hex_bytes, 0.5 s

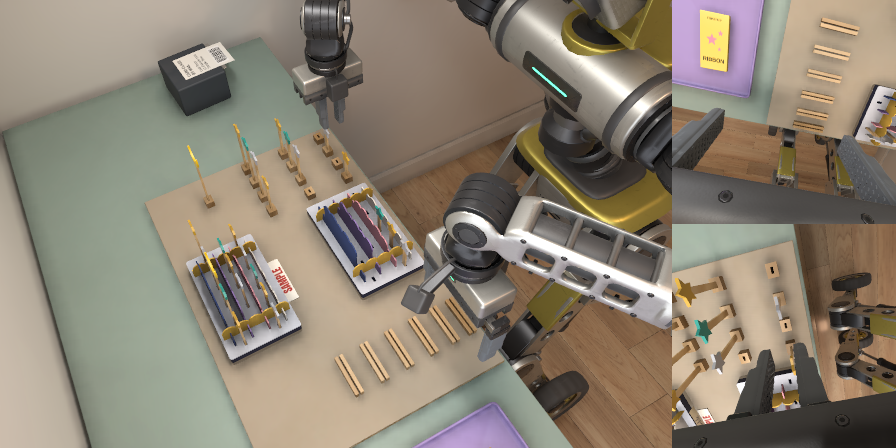R -52 786 824, 0 100 -1, 88 0 47, 20. L 116 699 374, 0 100 0, -46 0 89, 110. Base. Camera 920, -4 80 60, 100 6 0

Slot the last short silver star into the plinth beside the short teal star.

95A81395B800800800D17800800800800800800003800800800
